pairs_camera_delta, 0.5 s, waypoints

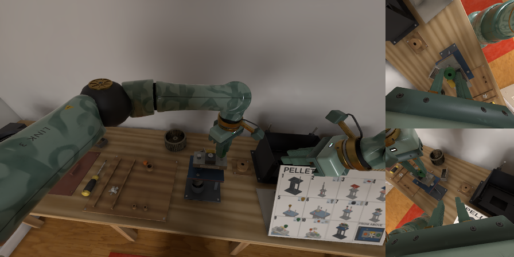R 283 83 429, -40 22 89, 79 -42 46, 27. L 104 77 512, -1 74 67, -78 41 -47, 27. Base. Camera 698, 0 -74 -67

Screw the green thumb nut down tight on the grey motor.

R: position x=+0 y=+0 z=+0 | L: position x=+3 y=+9 z=+10 grip=-10 | base forward=+0 left=+0 turn_left=+0.0
